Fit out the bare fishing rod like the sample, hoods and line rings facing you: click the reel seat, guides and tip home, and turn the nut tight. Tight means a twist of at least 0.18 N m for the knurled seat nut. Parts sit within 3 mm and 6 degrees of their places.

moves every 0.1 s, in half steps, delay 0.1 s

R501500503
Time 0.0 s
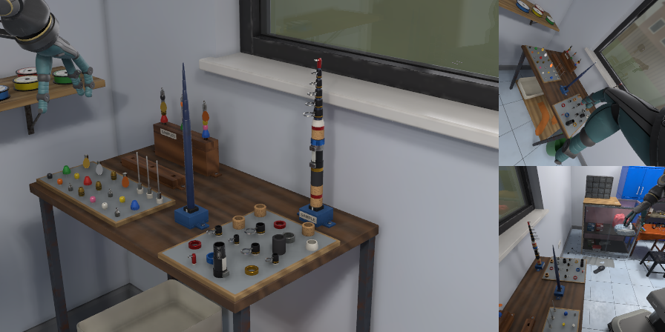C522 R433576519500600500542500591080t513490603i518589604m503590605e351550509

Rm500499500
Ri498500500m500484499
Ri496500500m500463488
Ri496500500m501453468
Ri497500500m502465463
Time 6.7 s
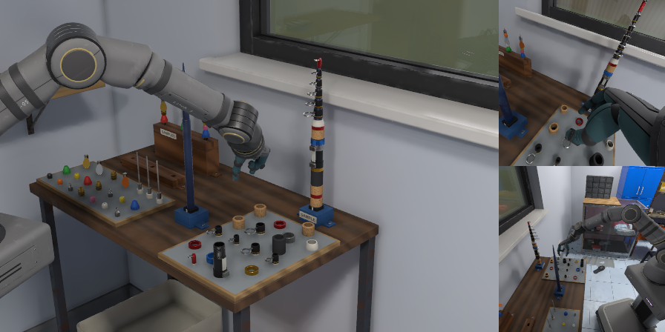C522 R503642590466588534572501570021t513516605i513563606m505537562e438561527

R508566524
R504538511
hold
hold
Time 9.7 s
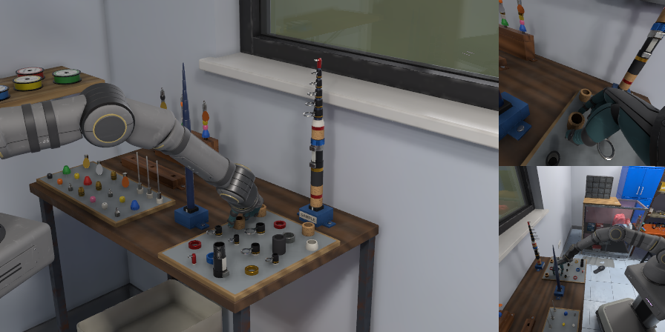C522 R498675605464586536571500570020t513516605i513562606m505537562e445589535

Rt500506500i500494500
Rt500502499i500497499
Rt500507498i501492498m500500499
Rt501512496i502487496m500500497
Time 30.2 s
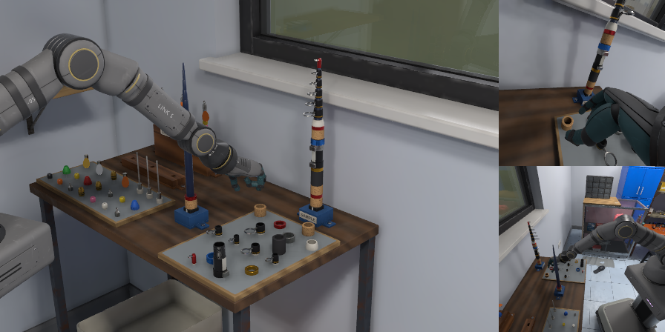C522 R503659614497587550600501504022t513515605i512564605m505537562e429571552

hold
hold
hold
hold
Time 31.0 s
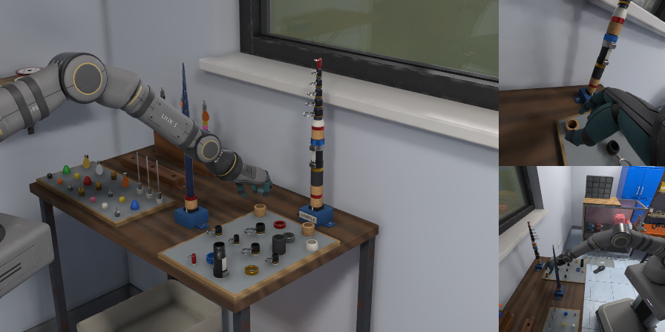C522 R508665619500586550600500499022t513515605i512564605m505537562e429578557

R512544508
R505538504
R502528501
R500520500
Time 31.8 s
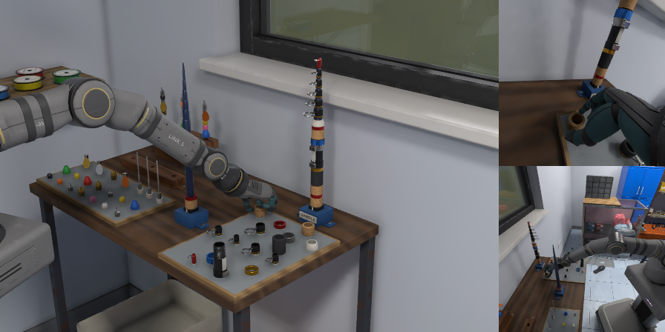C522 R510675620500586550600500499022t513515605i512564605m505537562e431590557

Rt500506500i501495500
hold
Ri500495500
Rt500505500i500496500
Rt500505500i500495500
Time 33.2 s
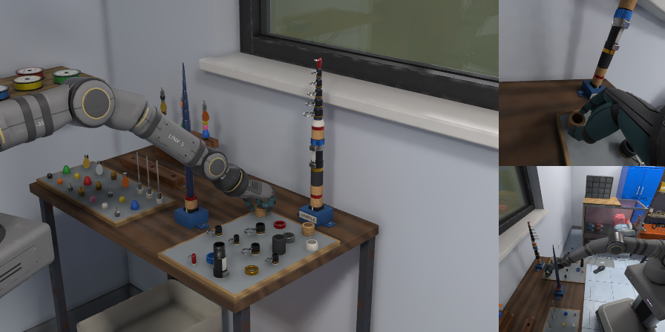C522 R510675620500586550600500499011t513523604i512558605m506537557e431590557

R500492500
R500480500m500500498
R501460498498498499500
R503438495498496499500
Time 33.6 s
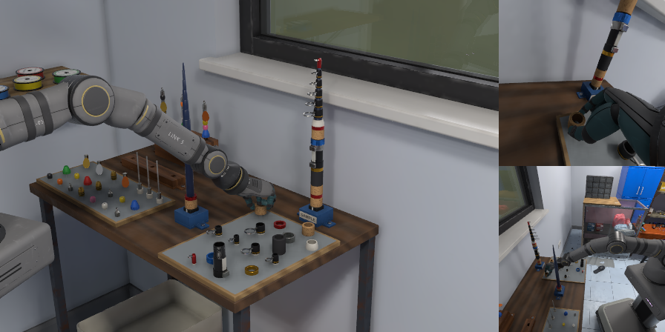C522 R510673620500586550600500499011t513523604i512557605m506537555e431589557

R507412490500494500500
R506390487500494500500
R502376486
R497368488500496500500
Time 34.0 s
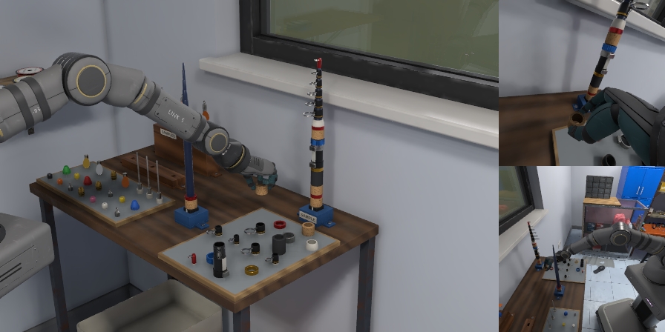C522 R511657619499587550600500502011t513523604i512557605m506537553e431578554

R491368487500496500500
R484368488
R476370490
R470370492499498502500e461426466
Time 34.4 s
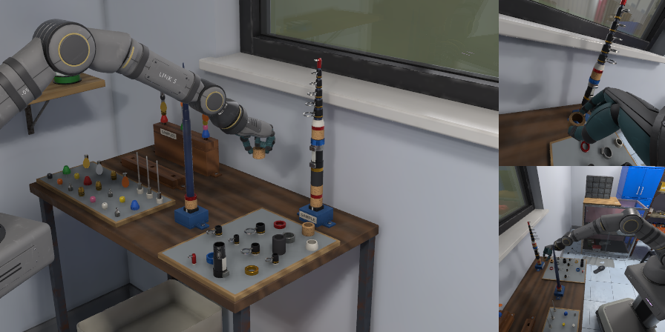C522 R509634616499587550600499504011t513523604i512557605m506537553e427563549

R463372493
R456374494500496500500
R448378497500496500500
R442382501500494500500
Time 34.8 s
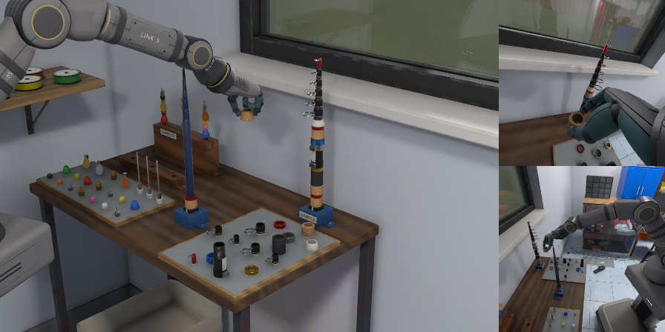C522 R502612615498587550600499505011t513523604i512557605m506537553e419550543

R435386502499494502500
R428390503499492502500
R420396506500488500500
R412406508500484500500
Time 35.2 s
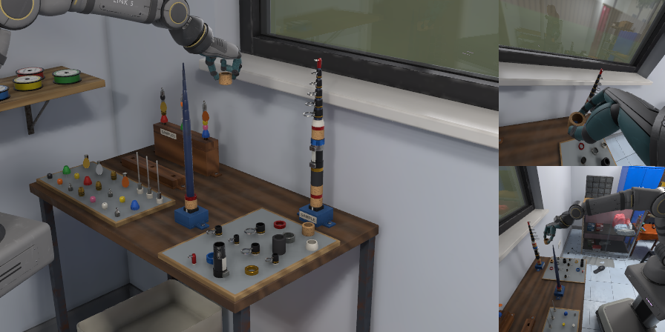C522 R490592616496587550600500509011t513523604i512557605m506537553e409541537

R412422511500480500500
R417446511499480502500
R433472510499482502500
R454500507499486502500
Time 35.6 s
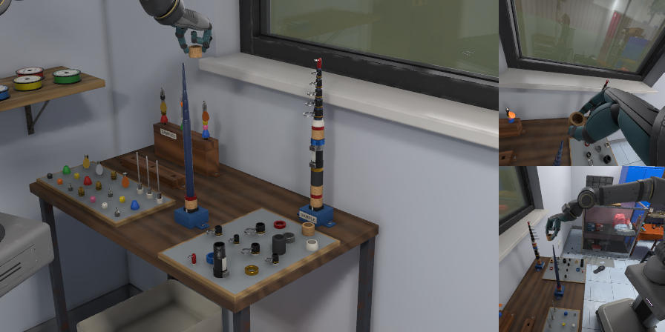C522 R475579618490587549598499520011t513523604i512557605m506537553e401535531

R475512506
R490512502500496500500
R497506501
hold
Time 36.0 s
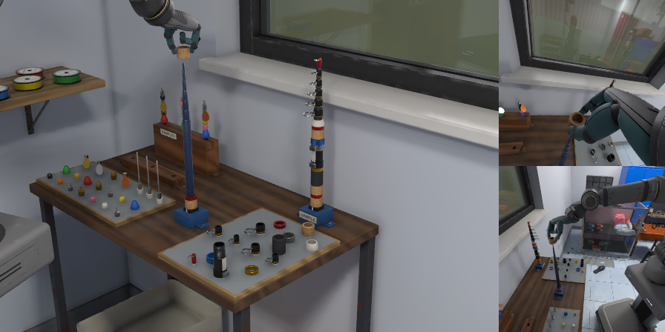C522 R470580618488587548597500525011t513523604i512557605m506537553e399534529

hold
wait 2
R502510501
R502524501
R502548501
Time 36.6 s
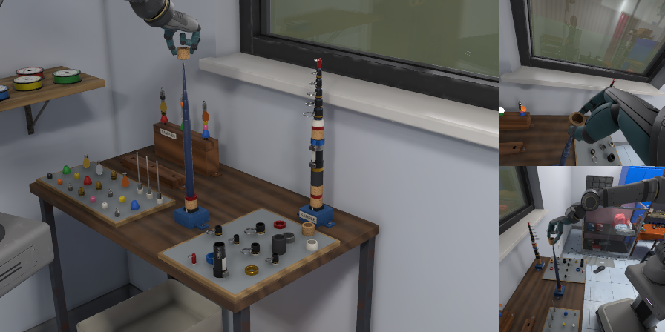C522 R470581618488587548597500525011t513523604i512557605m506537553e399534529

R502568501
R502592501
R502612501
R502624501
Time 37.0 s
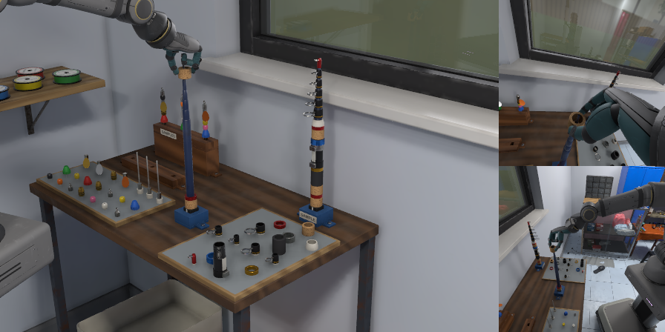C522 R470594619488587548597500525011t513523604i512557605m506537553e400535531

R500626500
R500626500
R501626498
R503628499
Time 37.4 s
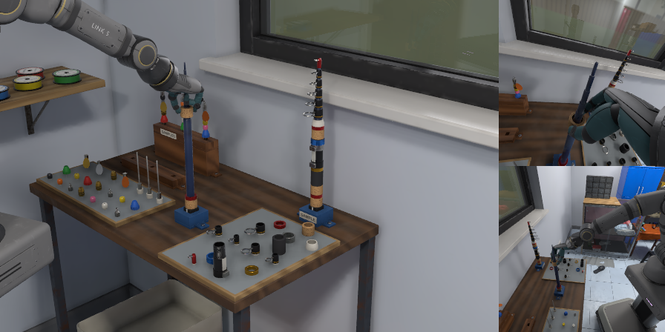C522 R470616619488587548597500525011t513523604i512557605m506537553e405538536

R502628501t500513497m500501499
R500626500
R500624500
R500614500
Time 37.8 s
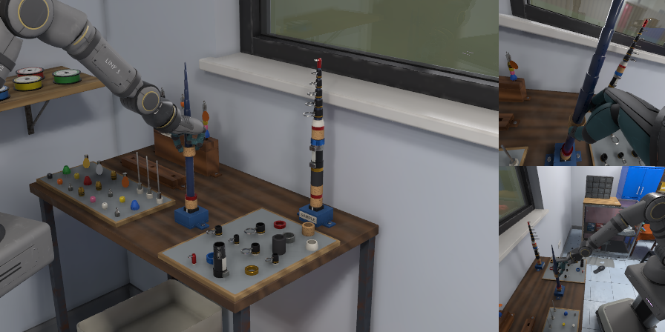C522 R471636619487587548597500525012t512523604i512557605m506538553e413545543

R500602500
R500582500
R500562500
R500542500
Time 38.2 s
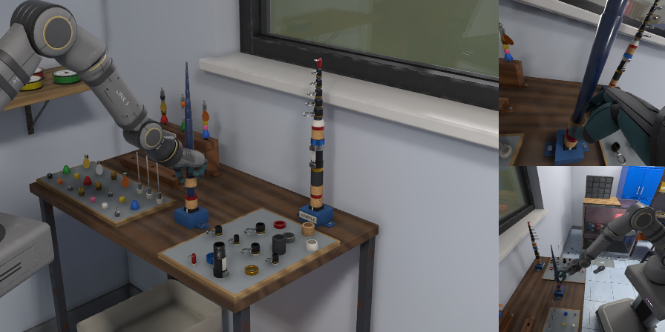C522 R471656619487587548597500525012t512523605i512557605m506538553e420555549

R500530500t501510497i502490497
Rt501503499i501497499
Rt500499500i500501500
Rt500499500i500502500
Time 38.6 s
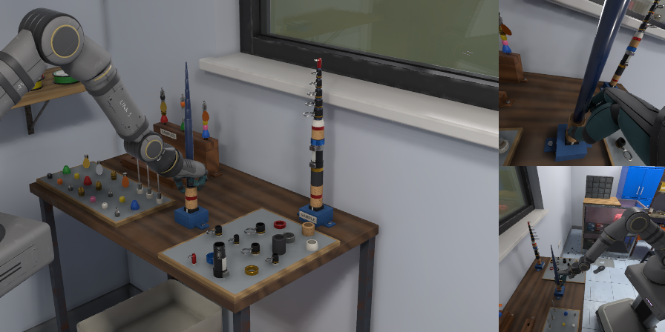C522 R471661619488587549597500525013t512522604i513557605m506538553e422559551

Rt500499500
Rt500498500i500502500
Rt500494500i500505500m500500501
Rm500499505
Rt501497500i500502500m500498506
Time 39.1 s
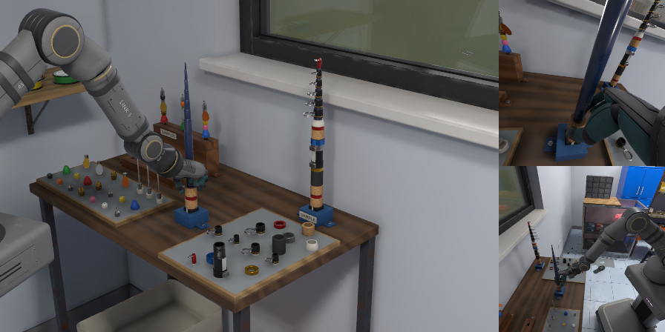C522 R471661619488587548597500525018t512519605i513561605m506538553e422559551

Rm500499506
R501500498m500500505
hold
hold
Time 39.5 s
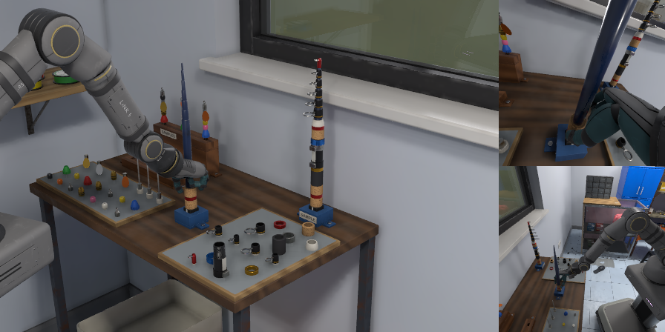C522 R471661619488587548597500525021t513515605i513563605m506536559e422559551

Rm500500501
hold
hold
hold
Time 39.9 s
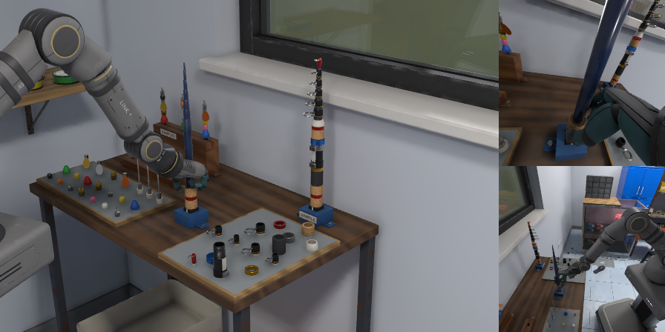C522 R471661619488587548597500525021t513515605i513563605m506536562e422559551

hold
hold
hold
hold
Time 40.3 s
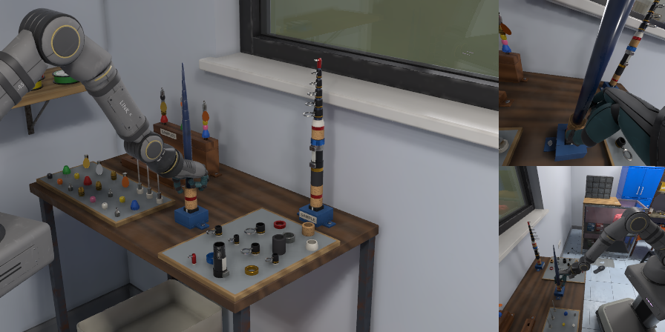C522 R471661619488587548597500525021t513515605i513563605m506536562e422559551

hold
hold
hold
hold
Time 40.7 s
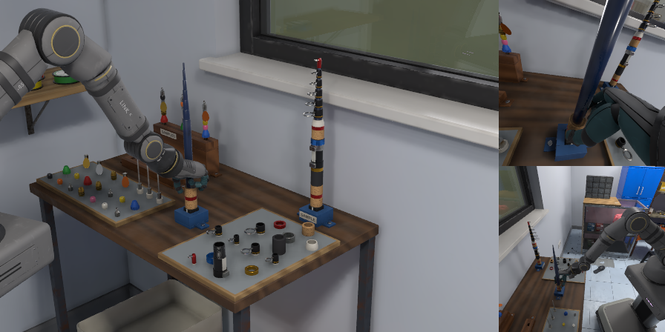C522 R471661619488587548597500525021t513515605i513563605m506536562e422559551

hold
R506496483
R516494461500504500500
R539490437500516500500
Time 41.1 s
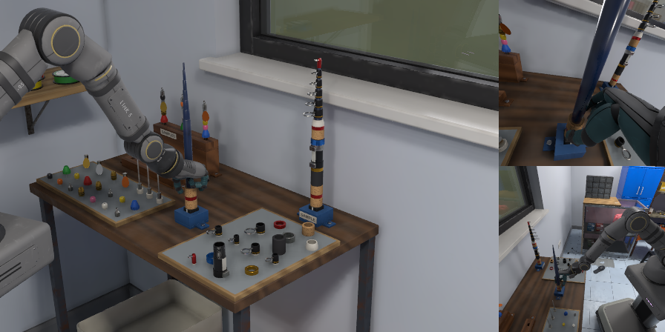C522 R471661617488587548597500525021t513515605i513563605m506536562e422559551

R561488420500530500500
R583484416500540500500
R595480415500544500500
R603476416500540500500
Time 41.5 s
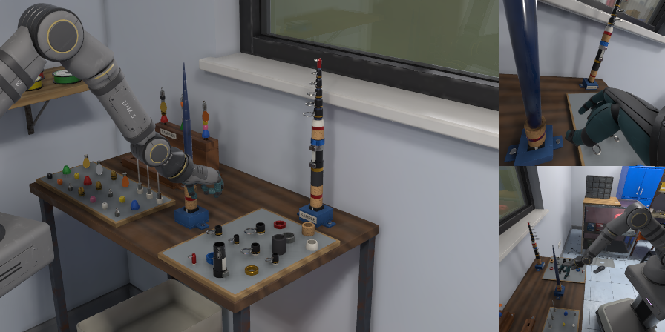C522 R482659604496587550600500508021t513515605i513563605m506536562e423556547

R605474415500536500500
R604478413500530500500
R601484411500526500500
R590496415500524500500
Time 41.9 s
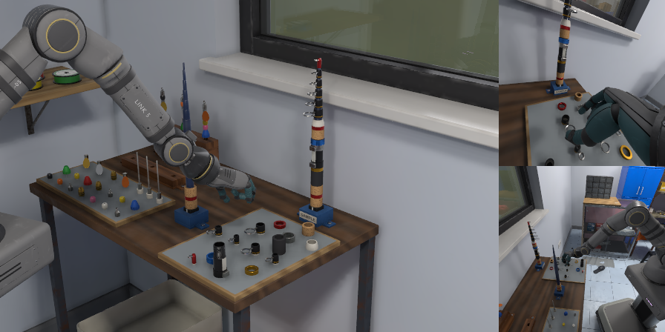C522 R500655589507586550599500486021t513515605i513563605m506536562e426556543

R578510422498522499500
R555526442498516499500
R534536463500510500500
R515528483500504500500
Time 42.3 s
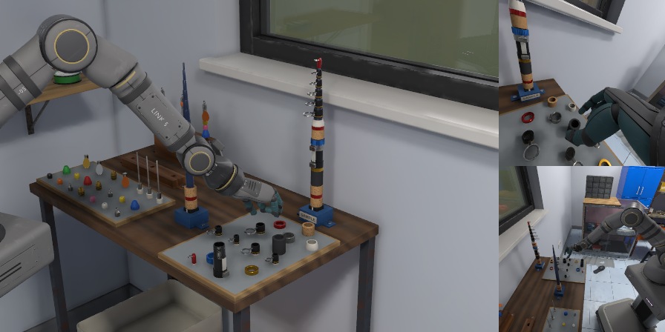C522 R513657576513587548597500475021t513515605i513563605m506536562e431559539

hold
R500504500
hold
hold
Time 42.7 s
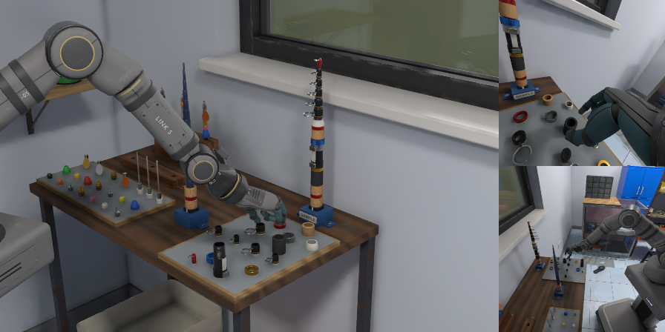C522 R514660574513587548597500474021t513515605i513563605m506536562e433562538

R513510504
R527522509
R531536510
R522544509
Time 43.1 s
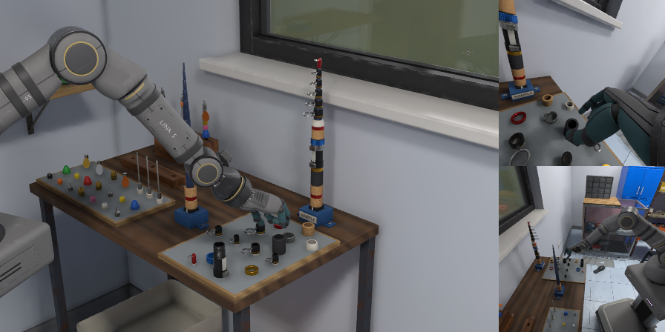C522 R517662575513587548597500474021t513515605i513563605m506536562e435564539

R511542505
R505538503
R502528501
R500522500
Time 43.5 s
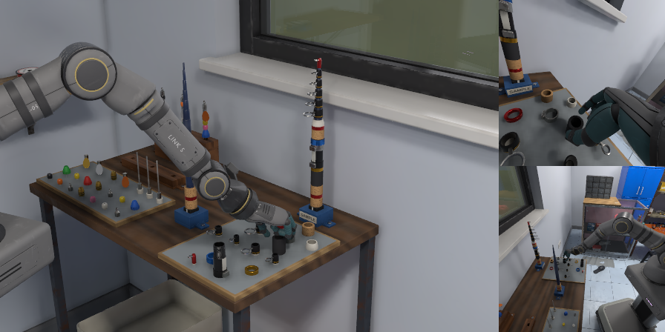C522 R519669576513587548597500474021t513515605i513563605m506536562e438571540

hold
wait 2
Rt500503500i500498500
Rt500505500i500496500
R500500500t500505500
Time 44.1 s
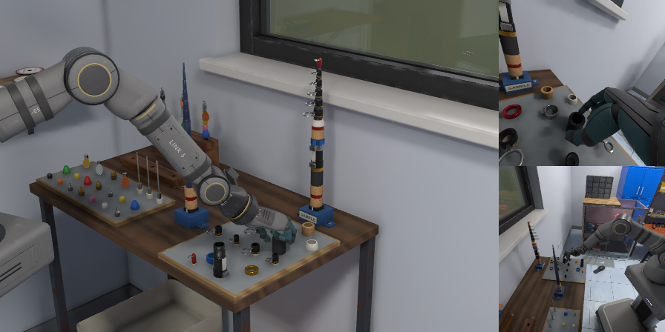C522 R519671576513587548597500474021t513516605i513563605m506536562e439573540

Rt500505500i500496500
Rt500504500i500496500
Rt499500500i500501500
Rt500505499i500496499
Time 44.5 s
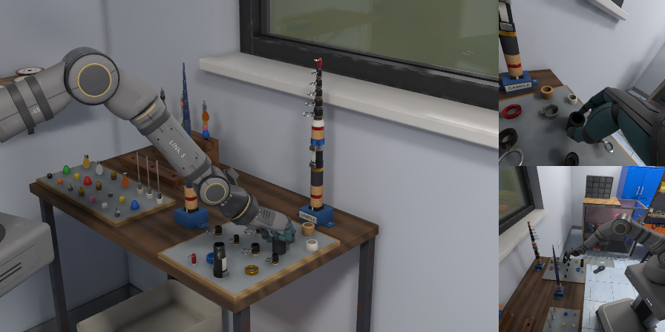C522 R519671576513587548597500474014t513521605i513559605m506536562e439573540

Rt501510497i501491498m500500498
Rt502513496i502487497m500500497
Rt501512497
Rt501512497i502487497m500500497
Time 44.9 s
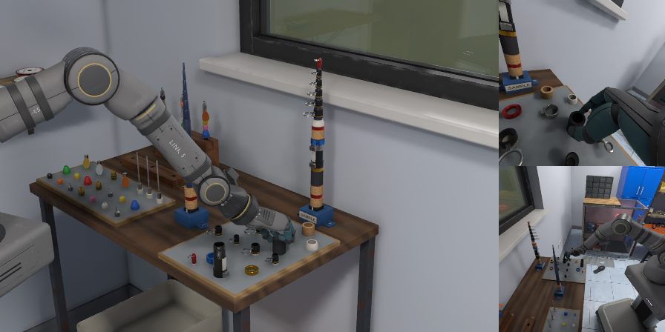C522 R519671576513587548597500474012t513523604i513558605m506536560e439573540

hold
Rm500500497
hold
R500498500
R499488502m500500498
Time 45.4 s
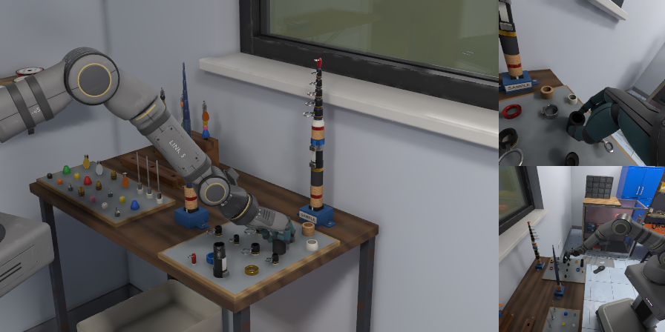C522 R519671576513587548597500474012t513523604i514558605m506537557e439573540

R499472502
R495450506500498500500
R491428514500494500500m500501498
R482406523500492500500
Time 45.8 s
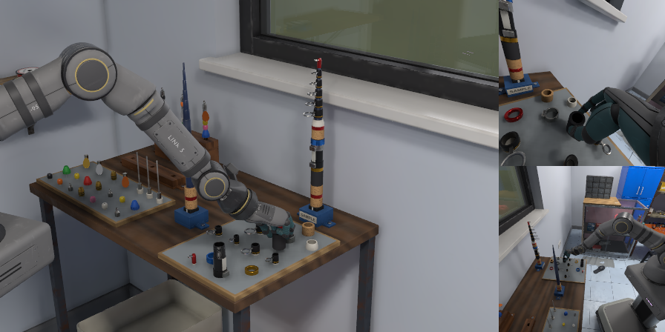C522 R519667576513587548597500474012t513523604i514558605m506537554e438570540

R479388530500488500500
R474380536500488500500
R472378540500488500500
R468378542500488500500
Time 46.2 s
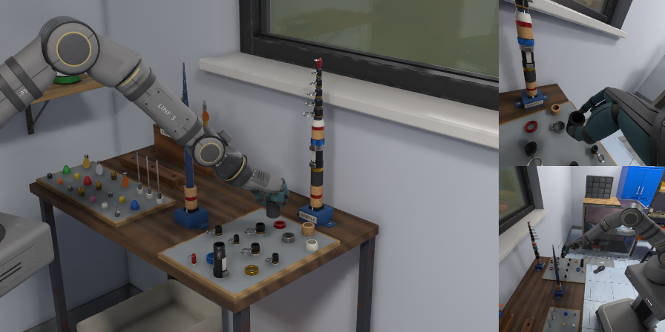C522 R516650581510587549598500480012t513523604i514558605m506538553e431558538

R467380542500488500500
R464382543500488500500
R461384543499488502500
R458384546499488502500
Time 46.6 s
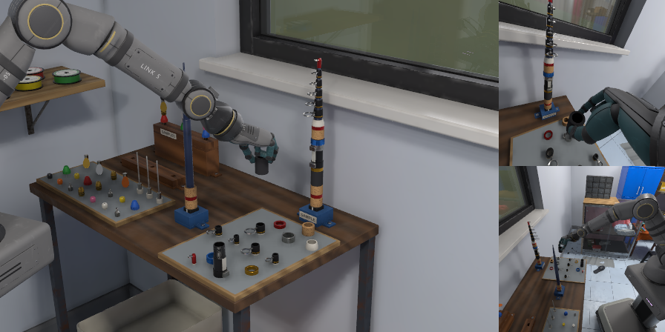C522 R510629588507587550599499487012t513523604i514558605m506538553e421547537

R455386547500488500500e451464483
R452388548500486500500
R450390549500486500500
R444392551500486500500t503512497
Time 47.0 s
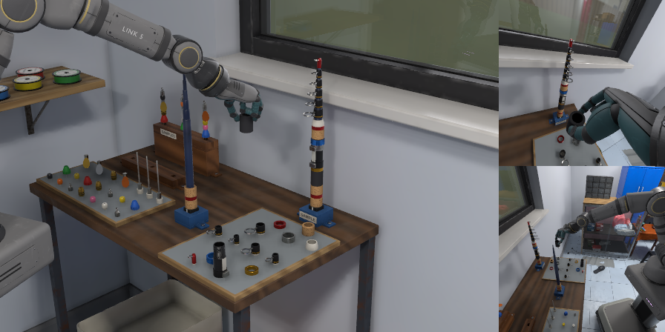C522 R502609597503587550600500494012t513523604i514558605m506538553e412541534

R440396551500484500500
R435400553500482500500
R430406553499480502500
R423414554499478502500
